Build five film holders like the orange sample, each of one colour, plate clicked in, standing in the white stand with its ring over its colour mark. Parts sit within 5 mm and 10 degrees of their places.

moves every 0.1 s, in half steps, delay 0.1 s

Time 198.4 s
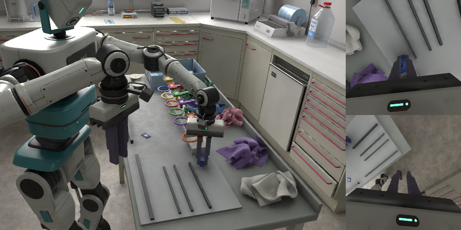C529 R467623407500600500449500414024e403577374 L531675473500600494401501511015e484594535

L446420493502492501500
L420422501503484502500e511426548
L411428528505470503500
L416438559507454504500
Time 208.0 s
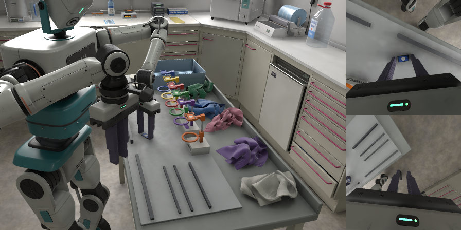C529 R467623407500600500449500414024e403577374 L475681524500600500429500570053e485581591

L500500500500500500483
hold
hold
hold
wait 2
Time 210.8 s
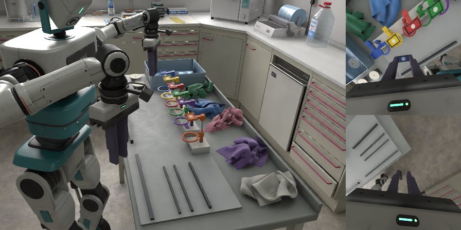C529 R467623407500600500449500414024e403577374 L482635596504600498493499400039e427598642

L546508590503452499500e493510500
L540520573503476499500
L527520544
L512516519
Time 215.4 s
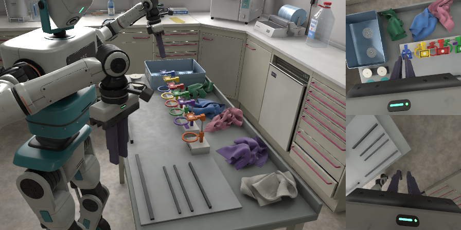C529 R467623407500600500449500414024e403577374 L490622618523597506524500403021e419600643

L493482512498500511528e502468504
Re500500500 L492482509498500511500e497462501
Re500502500 L492482509498500511500e497464501
Re502502501 L493484508497500510500e498464499
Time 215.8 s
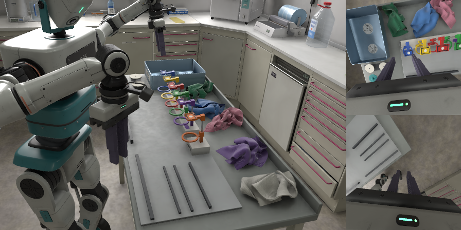C529 R467623407500600500449500414024e403577374 L489618620515599504525500403060e421593643

L492484509497500510500e497466498
L491482511499500509500e498462496
L493482512499500509500e498462496
L491490515497500512500e498466496
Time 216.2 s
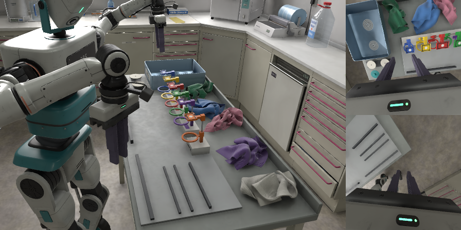C529 R467623407500600500449500414024e403577374 L487615623507600502525500403060e420585643

L488498521496500514500e493466496
L491510515e486470496
L496514507e485482498
L499510502e487488499
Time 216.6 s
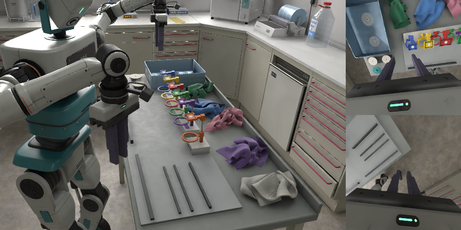C529 R467623407500600500449500414024e403577374 L485615626500600500525500403060e418578642

L500504500500500500500e494490499
L500502500e497490498
Le498496499
hold
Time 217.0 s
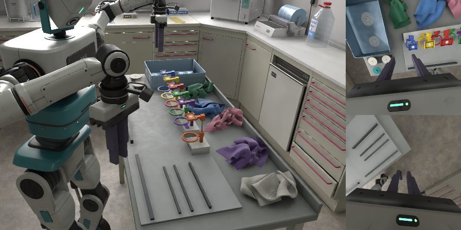C529 R467623407500600500449500414024e403577374 L485616626500600500525500403060e417576642

hold
hold
hold
hold
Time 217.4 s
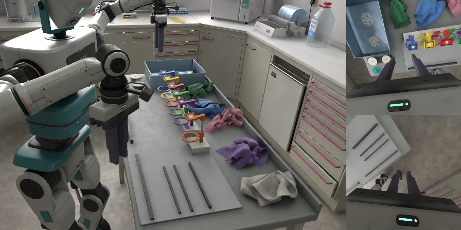C529 R467623407500600500449500414024e403577374 L485616626500600500525500403060e417576642

hold
hold
hold
hold
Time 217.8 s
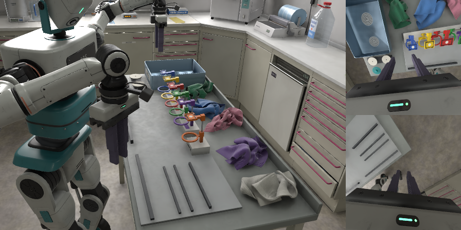C529 R467623407500600500449500414024e403577374 L485616626500600500525500403060e417576642

done
